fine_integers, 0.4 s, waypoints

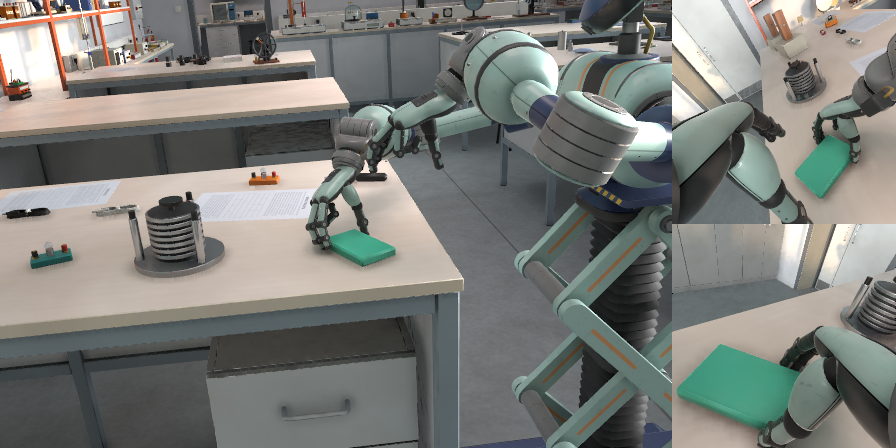R 589 18 18, -17 32 -93, 87 49 1, 75, tips 16 0 125, 24 91 125, 6 91 125, -10 43 56. L 479 92 172, 11 -12 -99, -99 -9 -10, 96, tips 15 12 123, 23 -103 125, 6 -106 125, -10 -40 66. Camera 670 1120 468, -6 -93 -36, -99 9 -7
58877,1777,1753,-14203,-24333,-2805,7531,1550,28,12473,2369,9059,12546,615,9060,12505,-986,4286,5593,47869,9152,17234,23019,-21092,2572,9600,1492,1240,12289,2346,-10346,12508,618,-10634,12541,-1002,-4048,6603

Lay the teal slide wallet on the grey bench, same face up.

58843,1771,1487,-14202,-24307,-2737,9495,1556,-1005,12390,2365,10190,12532,628,10451,12521,-986,4136,6043,47899,9160,17229,23019,-21092,2570,9547,1473,1249,12323,2358,-10558,12426,623,-10648,12540,-1000,-4048,6612
